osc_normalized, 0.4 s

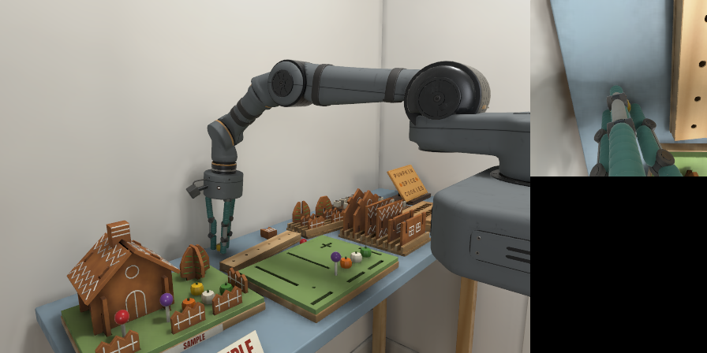R 730 59 25, 8 6 -100, -76 -65 -10, 25. Base. Camera -9 572 381, 72 -66 -19, -68 -73 -4

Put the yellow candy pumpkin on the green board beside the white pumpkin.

[-0.222, -0.114, 0.163, -0.003, 0.001, 0.178, 0.72, 0.000, 0.000, 0.000]
